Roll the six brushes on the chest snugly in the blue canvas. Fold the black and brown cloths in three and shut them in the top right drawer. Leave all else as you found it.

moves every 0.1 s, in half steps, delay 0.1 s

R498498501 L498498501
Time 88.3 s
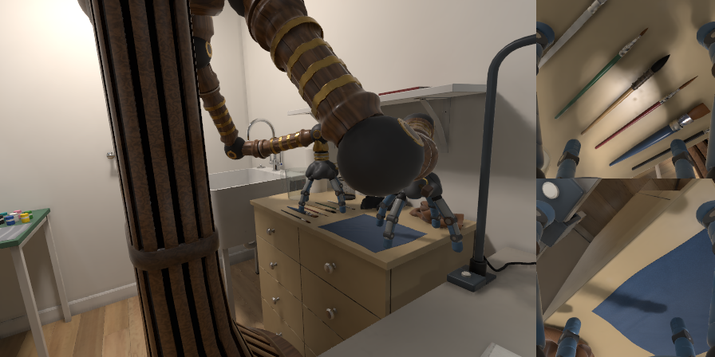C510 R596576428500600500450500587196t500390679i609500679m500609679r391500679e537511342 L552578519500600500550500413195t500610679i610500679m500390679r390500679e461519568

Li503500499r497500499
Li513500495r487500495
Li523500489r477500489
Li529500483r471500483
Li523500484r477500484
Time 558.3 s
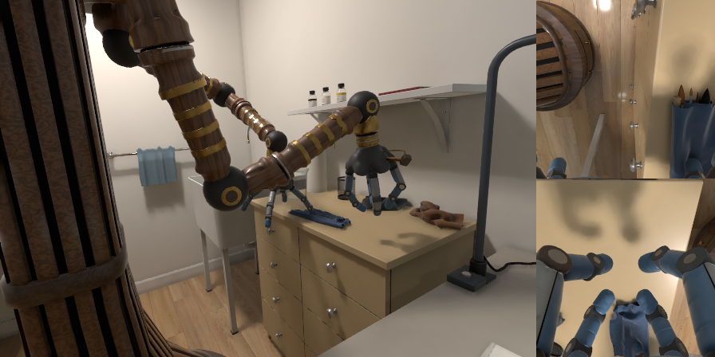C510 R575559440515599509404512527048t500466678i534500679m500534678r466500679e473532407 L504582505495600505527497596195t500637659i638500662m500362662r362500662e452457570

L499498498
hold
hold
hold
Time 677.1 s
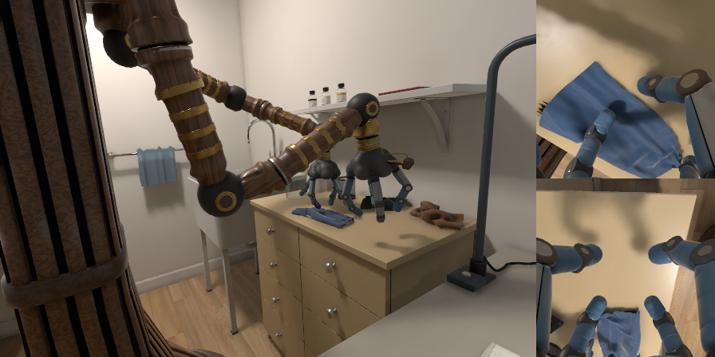C510 R575560436518598510405514526080t500450679i549500679m500549678r451500678e470534401 L553576518500600500584500554043t500531680i645500659m500469679r363500665e465463557

L474480482
L466484480t500499500m500501500e492488512
L461486476
L458490471
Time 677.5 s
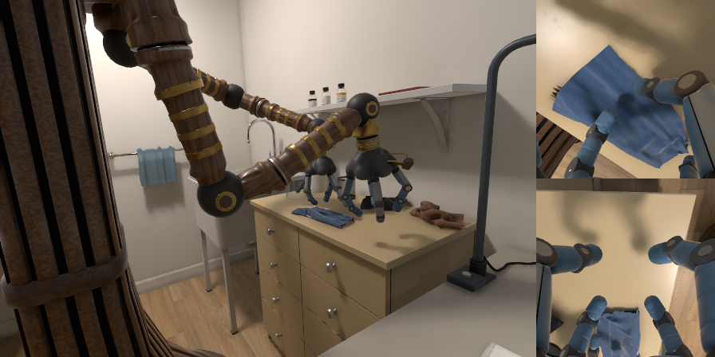C510 R575560436518598510405514526080t500450679i549500679m500549678r451500678e470534401 L546572513500600500584500554038t500529679i645500659m500471679r363500665e462460561

L458496471
L460500474
L460504474
L459510476e493506504
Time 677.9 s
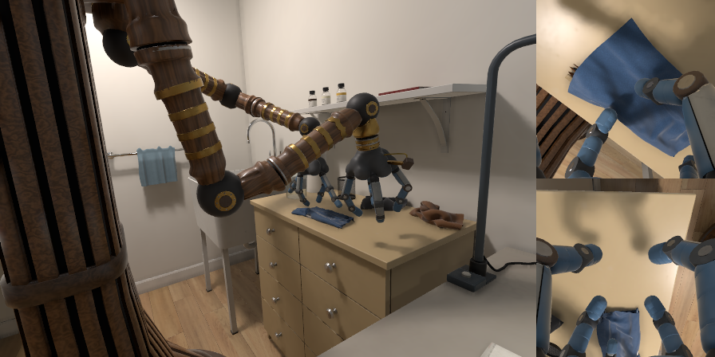C510 R574560436518598510405514526080t500450679i549500679m500549678r451500678e470534401 L537572508500600500584500554038t500529679i645500659m500471679r363500665e459461563

L470516481
L482520489
L490524493
L495526496
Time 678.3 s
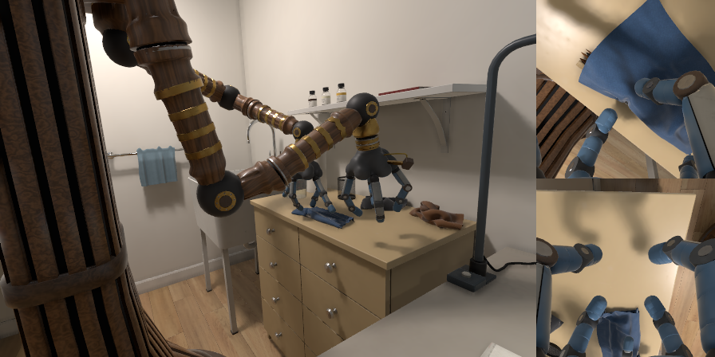C510 R574560436518598510405514526080t500450679i549500679m500549678r451500678e470534401 L533577505500600500584500554038t500529679i645500659m500471679r363500665e458463563

L498524499
L498518499
L498510499
hold
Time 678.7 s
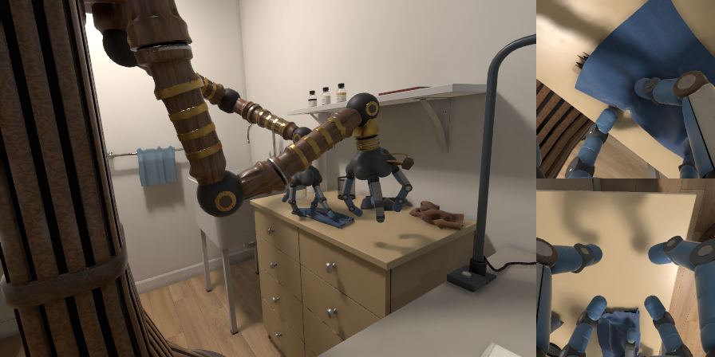C510 R575560436518598510405514526080t500450679i549500679m500549678r451500678e470534401 L533581505500600500584500554038t500529679i645500659m500471679r363500665e458466562

hold
Lt500497500m500503500r491500492
Lt500495500m500506500
Lt500495500
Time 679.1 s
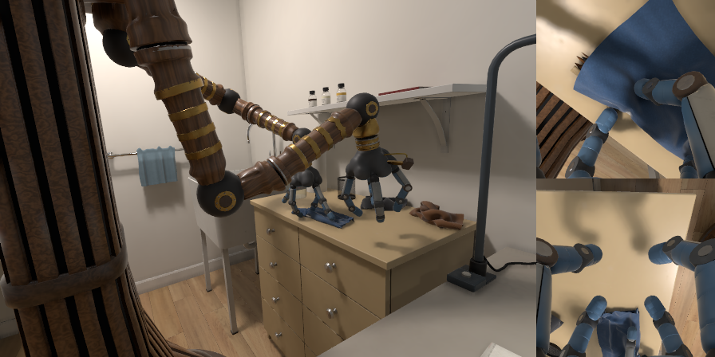C510 R574560436518598510405514526080t500450679i549500679m500549678r451500678e470534401 L533581505500600500584500554031t500525679i645500659m500474679r360500663e458466562

Lt500495500m500506500
Lt500499500m500502499
Lt500496498i500500499m500507497r496500497
Lt500493496i496500503m500511494r500501500
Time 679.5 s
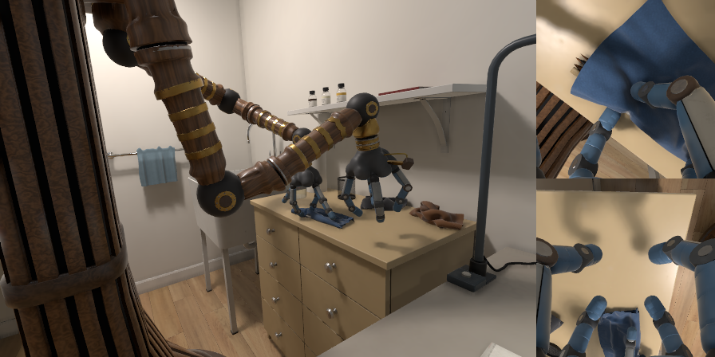C510 R574560436518598510405514526080t500450679i549500679m500549678r451500678e470534401 L533581505500600500584500554024t500522679i644500659m500478678r358500662e458466562

Lt500492496i492500506m500512494r505500504
Li493500506r508500507
Li495500504m500507497r508500506
Li497500502r508500506
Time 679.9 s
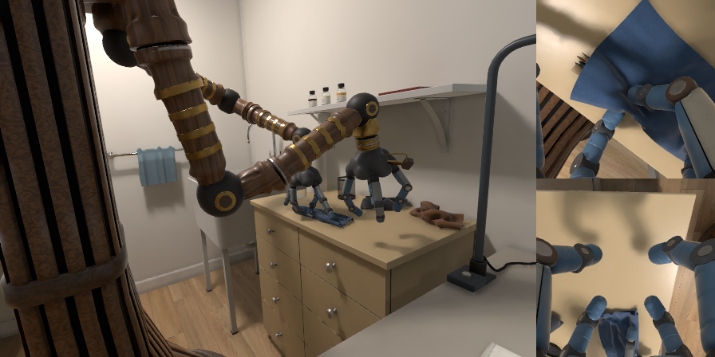C510 R574560436518598510405514526080t500450679i549500679m500549678r451500678e470534401 L533581505500600500584500554012t500517676i633500669m500485675r364500666e458465562

Lr506500504
Lt500499500m500501500
Lt500500501i501500499m500499501r498500499
Li502500498r495500496
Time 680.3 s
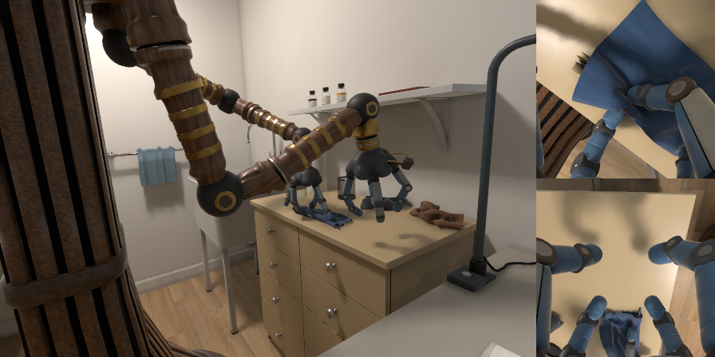C510 R574560436518598510405514526080t500450679i549500679m500549678r451500678e470534401 L533581505500600500584500554012t500517676i630500670m500486675r372500672e458465562

Lm500501500r493500495
Lt500499499i499500500
Lt500498499i496500502m500503499
Li494500504m500502499r497500498
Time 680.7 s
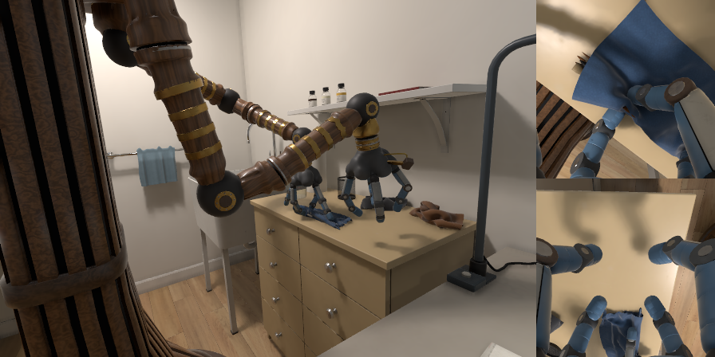C510 R574560436518598510405514526080t500450679i549500679m500549678r451500678e470534401 L533581505500600500584500554012t500517676i629500670m500486676r369500670e458465562

Lt500499500i496500502m500501500r497500497
Li499500500r496500497
Li502500499
hold
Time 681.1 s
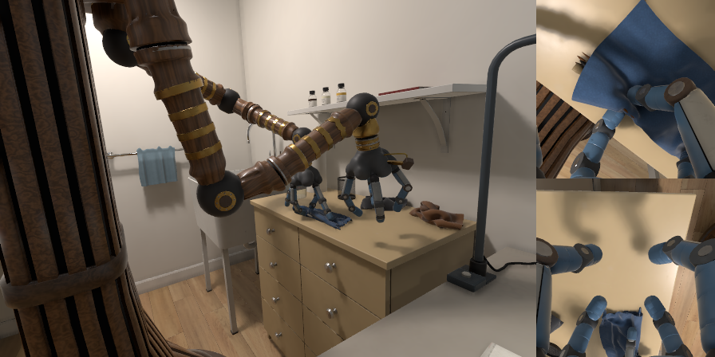C510 R574560436518598510405514526080t500450679i549500679m500549678r451500678e470534401 L533581505500600500584500554012t500517677i627500671m500485676r368500669e458465562

Li502500499r496500497
hold
hold
hold
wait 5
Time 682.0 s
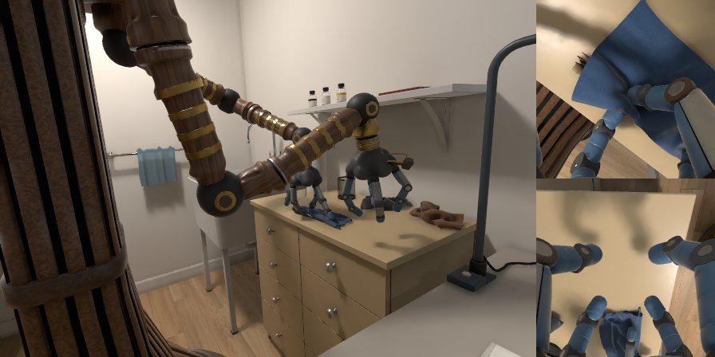C510 R574560436518598510405514526080t500450679i549500679m500549678r451500678e470534401 L533581505500600500584500554012t500517677i628500670m500485676r367500668e458465562

hold
hold
hold
hold
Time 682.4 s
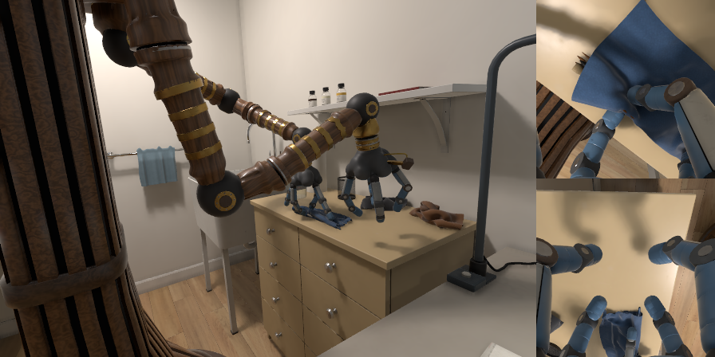C510 R574560436518598510405514526080t500450679i549500679m500549678r451500678e470534401 L533581505500600500584500554012t500517677i628500670m500485676r367500668e458465562

hold
hold
hold
hold
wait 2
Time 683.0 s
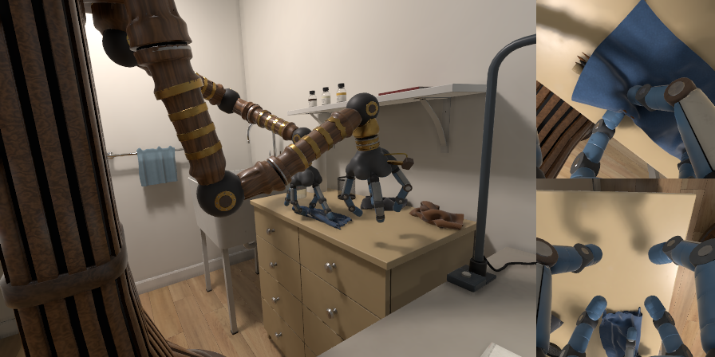C510 R574560436518598510405514526080t500450679i549500679m500549678r451500678e470534401 L533581505500600500584500554012t500517677i628500670m500485676r367500668e458465562

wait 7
Lr497500497
hold
hold
L498500499
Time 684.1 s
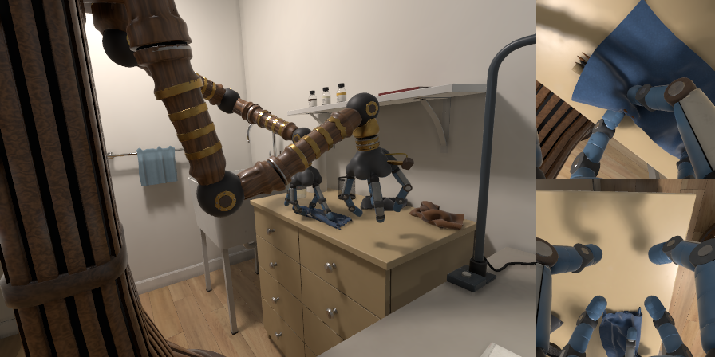C510 R574560436518598510405514526080t500450679i549500679m500549678r451500678e470534401 L533581505500600500584500554012t500517677i628500670m500485676r369500670e458465562

L498496499
L498490499m500502499
L498486499t500498499i498500501m500504498r495500497
L498484499t500497499i496500502m500504498r497500498
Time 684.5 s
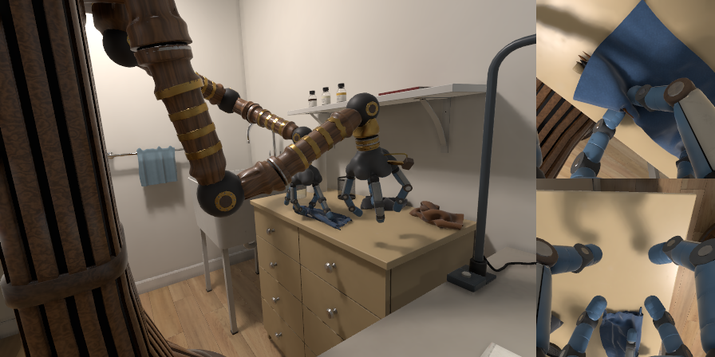C510 R575560436518598510405514526080t500450679i549500679m500549678r451500678e470534401 L533579505500600500584500554009t500516676i628500671m500487675r369500670e458465563

L499482498t500497499i493500504m500504498r499500499
L499482498t500497499i492500504m500504498r502500501
L498482499i493500504r503500502
L498482499i495500503r506500504
